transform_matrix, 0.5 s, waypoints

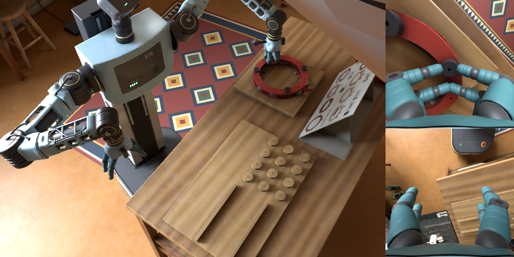R 355 -240 214, 0 0 -100, 0 100 0, 112, tips 19 -66 131, 19 66 131, -19 66 131, -19 -66 131. L 236 589 51, 0 -1 -100, -81 58 -1, 18, tips 19 17 107, 19 -18 108, -19 -5 107, -19 4 107. Base. Camera 1030 -386 1248, -49 31 -81, 62 78 -7
right matrix: -1.000 -0.001 -0.001 0.355 -0.001 1.000 -0.002 -0.240 0.001 -0.002 -1.000 0.214; gripper: 0.112; thumb: 0.019 -0.066 0.131; index: 0.019 0.066 0.131; middle: -0.019 0.066 0.131; ring: -0.019 -0.066 0.131
left matrix: -0.581 -0.814 0.003 0.236 -0.814 0.581 -0.008 0.589 0.005 -0.007 -1.000 0.051; gripper: 0.018; thumb: 0.019 0.017 0.107; index: 0.019 -0.018 0.108; middle: -0.019 -0.005 0.107; ring: -0.019 0.004 0.107
base: 0.000 0.000 0.000

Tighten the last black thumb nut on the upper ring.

right matrix: -1.000 0.000 0.000 0.355 0.000 1.000 0.000 -0.240 0.000 0.000 -1.000 0.214
left matrix: -0.968 -0.250 -0.005 0.243 -0.250 0.968 -0.010 0.578 0.007 -0.009 -1.000 0.051; gripper: 0.004; thumb: 0.019 0.006 0.099; index: 0.019 0.000 0.094; middle: -0.019 0.009 0.093; ring: -0.019 -0.010 0.094
